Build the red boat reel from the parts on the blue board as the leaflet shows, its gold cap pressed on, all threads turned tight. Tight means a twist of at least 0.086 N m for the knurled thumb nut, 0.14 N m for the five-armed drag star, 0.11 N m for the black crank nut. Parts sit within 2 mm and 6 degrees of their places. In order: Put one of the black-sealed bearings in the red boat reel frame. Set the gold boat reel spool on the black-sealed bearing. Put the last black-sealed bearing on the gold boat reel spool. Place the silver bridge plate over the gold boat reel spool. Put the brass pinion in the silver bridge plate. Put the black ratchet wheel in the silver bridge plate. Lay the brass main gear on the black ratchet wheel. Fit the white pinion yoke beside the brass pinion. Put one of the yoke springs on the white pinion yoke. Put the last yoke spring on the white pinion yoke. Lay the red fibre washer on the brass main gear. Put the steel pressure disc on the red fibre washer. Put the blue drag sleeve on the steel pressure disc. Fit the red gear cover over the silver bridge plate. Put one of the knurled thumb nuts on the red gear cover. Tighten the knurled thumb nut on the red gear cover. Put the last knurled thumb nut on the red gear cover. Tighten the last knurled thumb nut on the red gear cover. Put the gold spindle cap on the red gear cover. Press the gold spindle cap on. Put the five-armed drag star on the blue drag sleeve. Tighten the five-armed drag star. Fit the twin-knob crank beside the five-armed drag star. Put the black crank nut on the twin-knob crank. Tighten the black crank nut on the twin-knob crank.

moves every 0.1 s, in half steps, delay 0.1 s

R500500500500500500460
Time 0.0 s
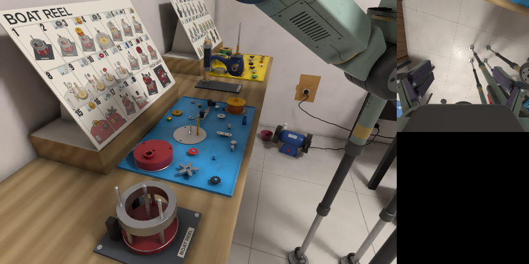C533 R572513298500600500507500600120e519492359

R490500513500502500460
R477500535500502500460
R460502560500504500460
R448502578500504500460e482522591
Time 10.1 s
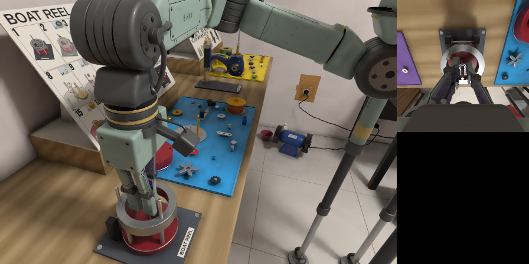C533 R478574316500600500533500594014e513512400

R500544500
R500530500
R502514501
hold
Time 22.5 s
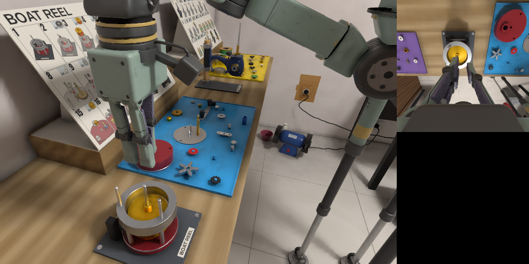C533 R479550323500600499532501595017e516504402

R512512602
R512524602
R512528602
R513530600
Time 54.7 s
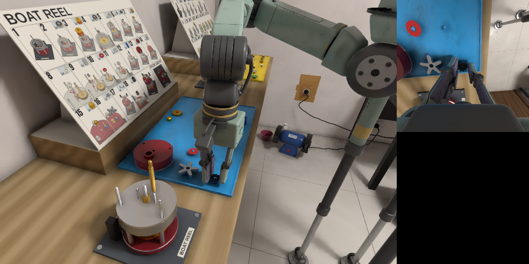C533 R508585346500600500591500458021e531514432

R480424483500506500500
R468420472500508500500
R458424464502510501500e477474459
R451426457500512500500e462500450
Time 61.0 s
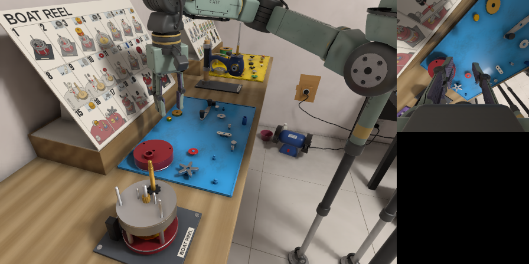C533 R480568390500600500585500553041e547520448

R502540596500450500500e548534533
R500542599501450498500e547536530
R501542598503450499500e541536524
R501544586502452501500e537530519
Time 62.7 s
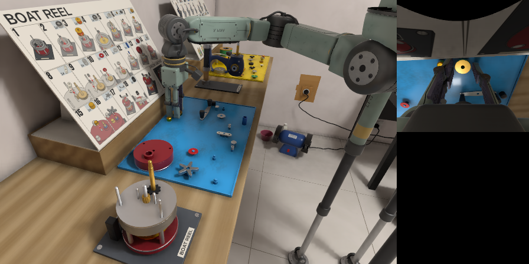C533 R481589425500600500537500593041e565534459

hold
R500500500500500500460
hold
hold
hold
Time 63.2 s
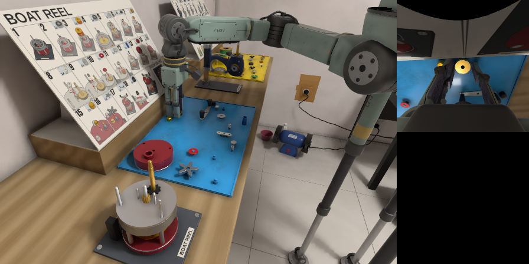C533 R481589425500600500537500593036e565534459

hold
hold
hold
hold
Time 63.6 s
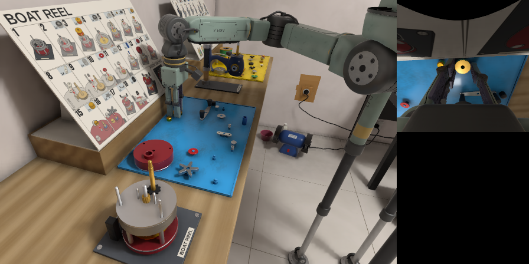C533 R481589425500600500537500593033e565534459

R499476497
R500448493500504500500
R499430481500510500500
R500426465500518500500
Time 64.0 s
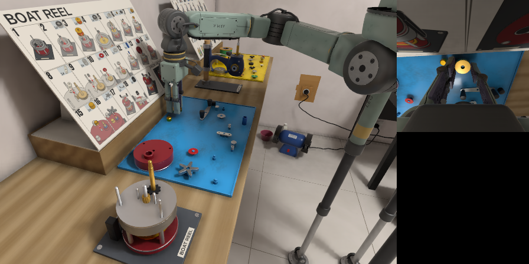C533 R481582424500600500539500592033e564529458

R499430442500528500500
R500442421501538498500
R498454408500546500500
R498468404498548499500
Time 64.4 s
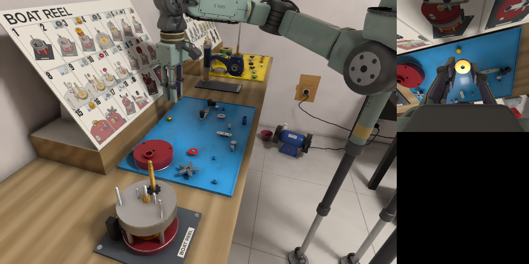C533 R481568410500600501559499581033e557520454

R500472401498548499500
R500472401498550499500
R499472402499550502500
R496472403499548502500
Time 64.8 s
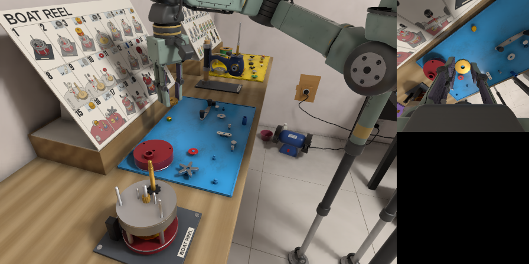C533 R481562391501600501582499557033e549515448

R497472401500548500500
R499474402498550499500
R499474402497550501500
R498472400499550502500
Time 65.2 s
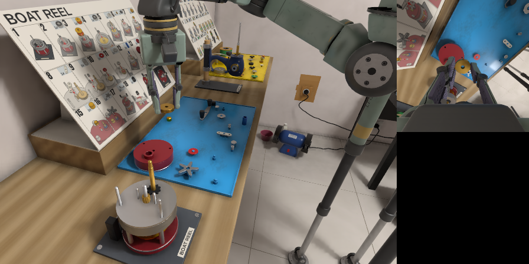C533 R480556370500600501597499524033e539507437

R499472402500550500500e454478436
R499472402500550500500e450494434
R499472402500550500500
R497474401499550502500e459490427
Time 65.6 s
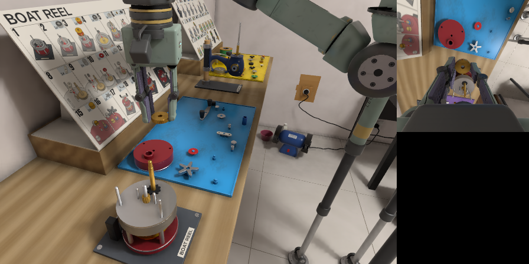C533 R480550348500600501599500487033e528502423

R498488404499548502500e458506429
R498504408499546502500e464506431
R499520434499534502500
R501526459497520501500
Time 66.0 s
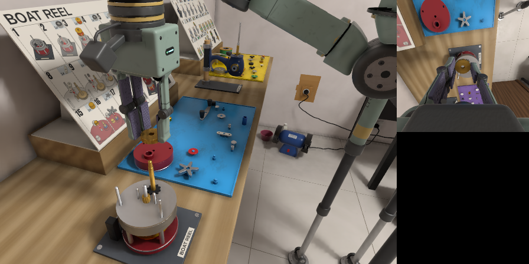C533 R480548327500600501588500453033e520501407

R500520484498510499500
hold
R500500500
hold
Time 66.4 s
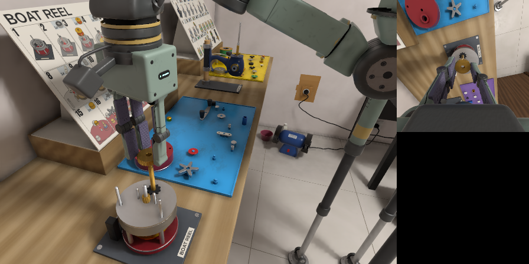C533 R480552322500600500583500444033e518502403

hold
R499506502
R499512502
R500516500
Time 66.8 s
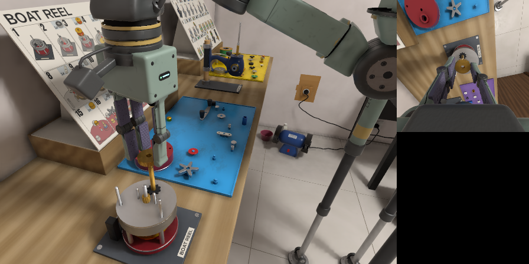C533 R480553322500600500583500444033e518502403

R500520500
R500528500
R500534500
R500546500
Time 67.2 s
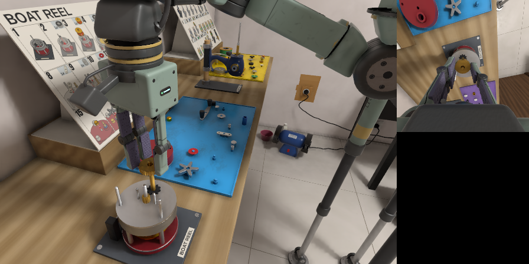C533 R480558322500600500583500444033e517504404

R500552500
R500544500
R502528501
R500512500
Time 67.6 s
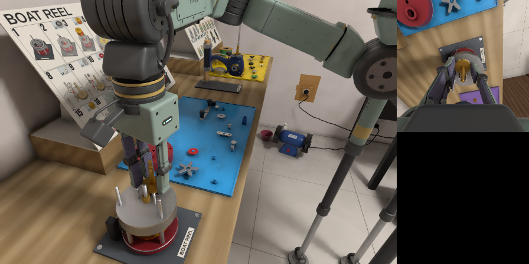C533 R480567322500600500583500444033e516508404

hold
hold
hold
R500500500500500500510
R500500500500500500505
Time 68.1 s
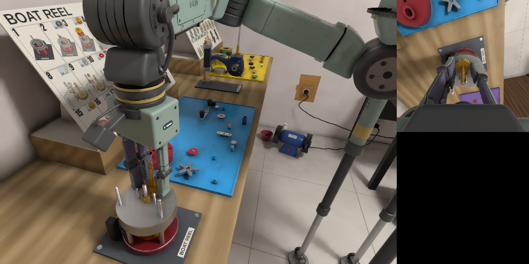C533 R480568322500600500583500444033e515509405

hold
hold
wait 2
R500474500
R500444500
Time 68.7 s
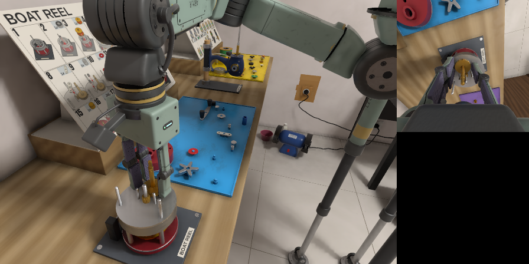C533 R480568322500600500583500444038e515509405

R502422501
R504414505
R510422522500498500500
R521436540500496500500
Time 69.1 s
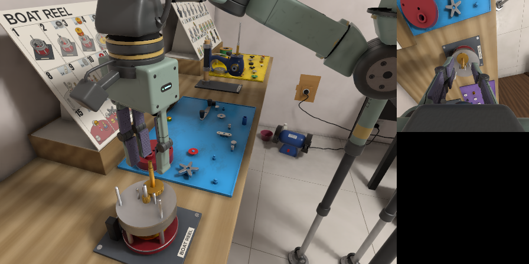C533 R480553322500600500583500444038e518502404

R534474564500494500500
R542514580500494500516
R545540586501494498500
R546550584501492498500
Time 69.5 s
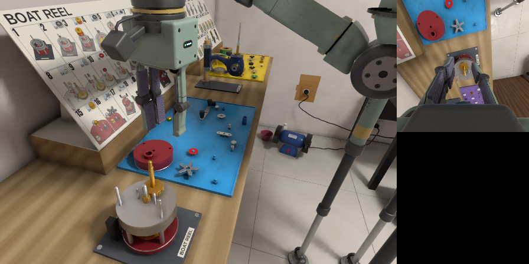C533 R488548337499600500585500448039e527501421

R545550582501492498500
R546552584501494498500
R544552583501494498500
R543550581501492498500
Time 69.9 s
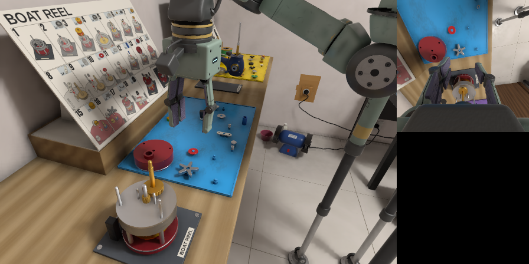C533 R498559355500600500588500453054e539507438

R543550581500492500500
R543548581500494500500
R544550583501494498500
R543550581501494498500
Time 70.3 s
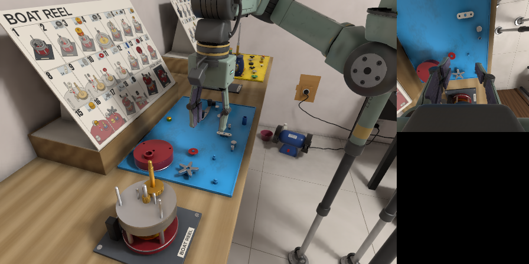C533 R506568371499600500590501457054e551514449

R545552582501494498500
R543550578501494498500
R531542558501494498500
R523534541
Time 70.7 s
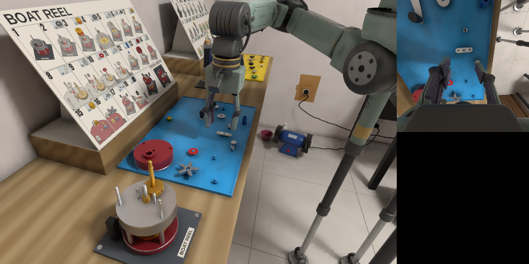C533 R515579388500600500592500461054e571523459

R511518520
R503506506502500501500
hold
hold
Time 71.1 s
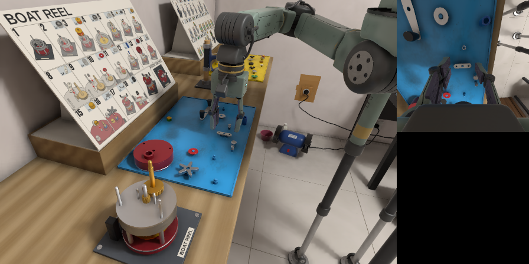C533 R518584393500600500593500463054e578526462

R497508501
R497518501
R500522500
R500518500
